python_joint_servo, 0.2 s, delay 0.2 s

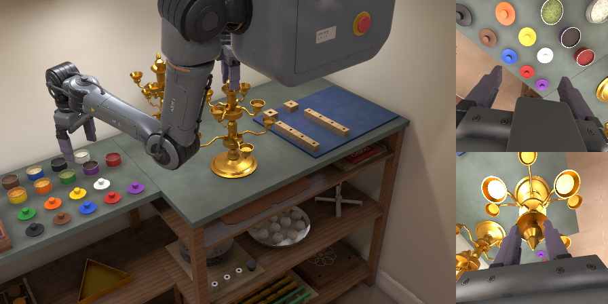R joints 100 12 -110 120 -70 0 117, 329 -22 289, 0 0 -100, -98 19 0, 38. L joints 10 3 22 97 -4 -108 17, 460 400 170, 0 0 -100, 57 -82 0, 94. Torso joints 653. Base. Camera -722 682 898, 70 -45 -56, -56 -82 -3
right.servo_j([1.748, 0.203, -1.918, 2.093, -1.216, -0.003, 2.046])
right.gripper.move(0.038)
left.servo_j([0.182, 0.045, 0.378, 1.693, -0.068, -1.881, 0.292])
left.gripper.move(0.094)
torso.move(0.653)
base.move(0.000, 0.000, 0.000)

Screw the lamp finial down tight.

right.servo_j([1.819, 0.174, -1.993, 2.102, -1.122, 0.025, 1.144])
left.servo_j([0.182, 0.046, 0.378, 1.691, -0.068, -1.877, 0.292])
torso.move(0.654)
